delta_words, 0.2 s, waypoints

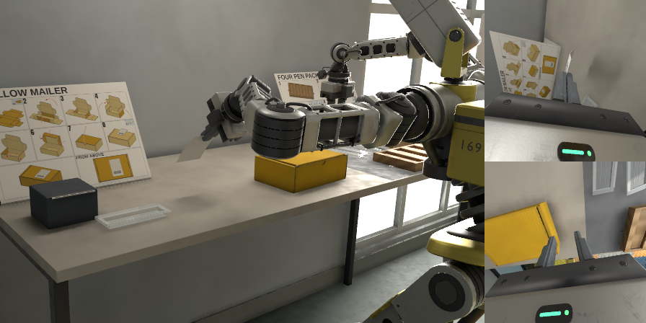R 303 312 1697, 0 100 1, 74 0 67, 35. L -78 297 1340, -52 62 59, 40 79 -47, 0. Base. Camera 474, 1 26 97, 100 -4 0

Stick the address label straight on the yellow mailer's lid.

R tipaway 0 L right 81 down 2 away 64 cw 1 tipright 1 open 1 B500500500
